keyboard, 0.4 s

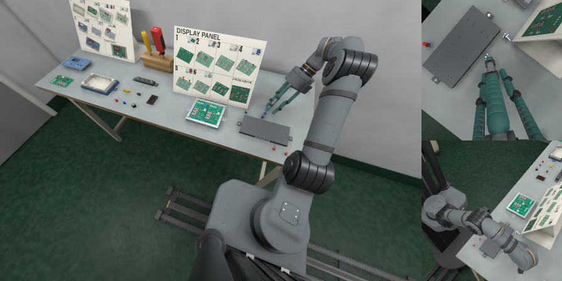R 295 594 493, -48 85 -23, -81 -32 48, 41. Base. Camera 635, 0 88 47, 100 0 0

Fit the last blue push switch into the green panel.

> a1 r1 s1 i3 q4 l1 x15
